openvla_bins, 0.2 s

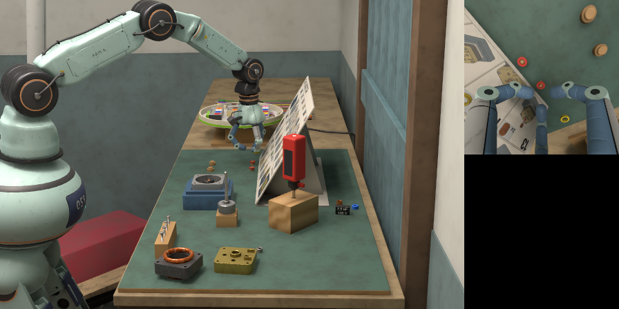R 58 -14 2191, 5 95 31, -38 -27 88, 28, tips 0 -22 132, 19 11 133, -19 11 133. Base. Camera 693, -2 -96 -29

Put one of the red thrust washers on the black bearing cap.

130 129 129 128 124 126 50 128 128 128 128 128 128 128 128 128 128 128 128
